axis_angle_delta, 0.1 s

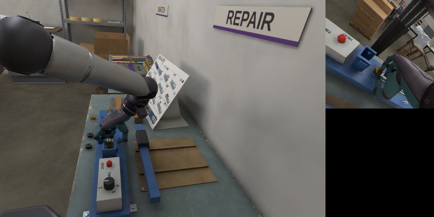R 492 -45 70, 0 0 -100, -100 0 0, 17, tips 17 25 106, 17 72 108, 6 43 73, -10 40 65, -21 38 58. Base. Camera 497 -621 511, 25 86 -45, 97 -24 8

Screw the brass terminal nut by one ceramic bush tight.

position: -1.6 1.0 0.0; rotation: -0.60 -0.66 0.46 0.2; gripper: 1.5; thumb: 0.0 0.0 0.0; index: 0.0 -0.3 -0.1; middle: 0.0 0.0 0.0; ring: 0.0 0.0 0.0; little: 0.0 0.0 0.0
base: 0.0 0.0 0.0
